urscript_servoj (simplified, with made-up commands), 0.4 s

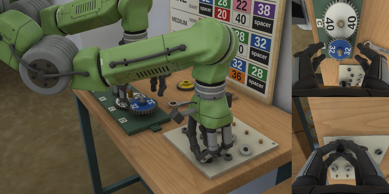R joints 33 1 34 68 134 128 12, 447 -432 26, 0 0 -100, 0 100 0, 0, tips 19 -5 147, 18 6 147, -18 7 146, -18 -5 146. L joints -48 18 26 61 132 132 1, 418 -178 71, 0 0 -100, 100 1 0, 84, tips 18 50 146, 18 -50 146, -18 -50 146, -18 50 146. Torso joints 799. Base. Camera 92 -864 466, 39 79 -47, 88 -47 -7
right: servoj([0.5700, 0.0096, 0.5964, 1.1797, 2.3461, 2.2357, 0.2022])
right: rq_move(255)
right: set_thumb([0.019, -0.005, 0.147])
right: set_index([0.018, 0.006, 0.147])
right: set_middle([-0.018, 0.007, 0.146])
right: set_ring([-0.018, -0.005, 0.146])
left: servoj([-0.8384, 0.3224, 0.4512, 1.0571, 2.3003, 2.3008, 0.0091])
left: rq_move(85)
left: set_thumb([0.018, 0.050, 0.146])
left: set_index([0.018, -0.050, 0.146])
left: set_middle([-0.018, -0.050, 0.146])
left: set_ring([-0.018, 0.050, 0.146])
set_torso([0.799])
set_base([0.000, 0.000, 0.0000])

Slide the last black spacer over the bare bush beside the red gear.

right: servoj([0.5585, -0.0072, 0.6112, 1.1939, 2.3334, 2.2553, 0.2012])
right: set_thumb([0.019, 0.003, 0.143])
right: set_index([0.018, -0.005, 0.142])
right: set_middle([-0.018, -0.003, 0.142])
right: set_ring([-0.018, 0.004, 0.142])
left: servoj([-0.7397, 0.1274, 0.6822, 1.1471, 2.1154, 2.5531, -0.2206])
left: rq_move(84)
left: set_index([0.018, -0.051, 0.146])
left: set_middle([-0.018, -0.051, 0.146])
left: set_ring([-0.018, 0.051, 0.146])
set_base([0.000, 0.000, -0.0001])
